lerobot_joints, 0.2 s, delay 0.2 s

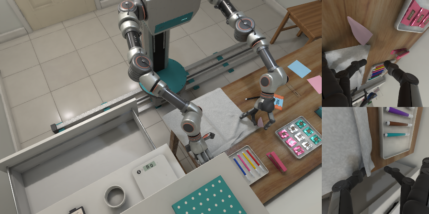R joints 89 21 -110 51 79 -44 40, 893 -288 782, 59 1 -81, 81 2 59, 39, tips 0 -28 144, 23 103 129, 0 28 147, -23 102 129. L joints 86 2 -108 14 -56 47 10, 883 78 809, 53 -32 -78, 85 21 49, 40, tips 0 30 145, 23 -106 126, 0 -28 147, -23 -100 131. Torso joints 528. Base. Camera 1056 -612 1857, -43 24 -87, 48 88 1
{"right_j1.pos": 89.1, "right_j2.pos": 21.2, "right_j3.pos": -109.6, "right_j4.pos": 51.4, "right_j5.pos": 78.8, "right_j6.pos": -43.7, "right_j7.pos": 40.2, "right_grip.pos": 31, "right_thumb_x.pos": 0.0, "right_thumb_y.pos": -28.2, "right_thumb_z.pos": 144.0, "right_index_x.pos": 23.0, "right_index_y.pos": 102.6, "right_index_z.pos": 129.0, "right_middle_x.pos": 0.0, "right_middle_y.pos": 28.3, "right_middle_z.pos": 146.7, "right_ring_x.pos": -23.0, "right_ring_y.pos": 102.5, "right_ring_z.pos": 129.1, "left_j1.pos": 86.0, "left_j2.pos": 2.4, "left_j3.pos": -107.7, "left_j4.pos": 14.0, "left_j5.pos": -56.4, "left_j6.pos": 46.6, "left_j7.pos": 10.4, "left_grip.pos": 32, "left_thumb_x.pos": 0.0, "left_thumb_y.pos": 29.7, "left_thumb_z.pos": 144.8, "left_index_x.pos": 23.0, "left_index_y.pos": -105.8, "left_index_z.pos": 125.8, "left_middle_x.pos": 0.0, "left_middle_y.pos": -28.3, "left_middle_z.pos": 146.5, "left_ring_x.pos": -23.0, "left_ring_y.pos": -100.2, "left_ring_z.pos": 131.3, "t1.pos": 528.0, "forward.pos": 0.0, "left.pos": 0.0, "turn_left.pos": 0.0}

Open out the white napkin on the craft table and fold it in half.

{"right_j1.pos": 93.6, "right_j2.pos": 23.6, "right_j3.pos": -107.7, "right_j4.pos": 56.9, "right_j5.pos": 81.1, "right_j6.pos": -51.4, "right_j7.pos": 39.5, "right_grip.pos": 39, "right_thumb_x.pos": 0.0, "right_thumb_y.pos": -35.6, "right_thumb_z.pos": 147.0, "right_index_x.pos": 23.0, "right_index_y.pos": 102.9, "right_index_z.pos": 128.6, "right_middle_x.pos": 0.0, "right_middle_y.pos": 28.7, "right_middle_z.pos": 146.8, "right_ring_x.pos": -23.0, "right_ring_y.pos": 102.2, "right_ring_z.pos": 129.0, "left_j1.pos": 92.7, "left_j2.pos": 7.0, "left_j3.pos": -110.4, "left_j4.pos": 25.7, "left_j5.pos": -60.7, "left_j6.pos": 50.0, "left_j7.pos": 18.9, "left_grip.pos": 32, "left_thumb_x.pos": 0.0, "left_thumb_y.pos": 29.4, "left_thumb_z.pos": 144.8, "left_index_x.pos": 23.0, "left_index_y.pos": -102.3, "left_index_z.pos": 129.4, "left_middle_x.pos": 0.0, "left_middle_y.pos": -28.5, "left_middle_z.pos": 146.9, "left_ring_x.pos": -23.0, "left_ring_y.pos": -103.2, "left_ring_z.pos": 128.4, "t1.pos": 527.9, "forward.pos": 0.0, "left.pos": 0.0, "turn_left.pos": 0.0}
